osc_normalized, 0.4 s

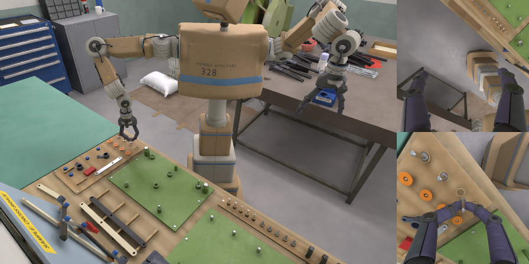R 147 -467 50, 1 0 -100, -9 100 0, 3, tips 0 -10 146, 0 10 146. L 445 308 434, 0 0 -100, 0 -100 0, 126, tips 0 75 146, 0 -74 147. Base. Camera 1176 -151 900, -79 3 -61, 2 100 3

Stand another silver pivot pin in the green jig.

[0.449, 0.268, 0.090, 0.007, -0.136, 0.010, 1.00, 0.000, 0.000, 0.000, 0.000, 0.000, 0.000, 0.002, 0.001, -0.001, 0.000, 0.000, 0.000, -1.00, 0.000, 0.000, 0.000, 0.000, 0.000, 0.000, 0.000, 0.000, 0.000]
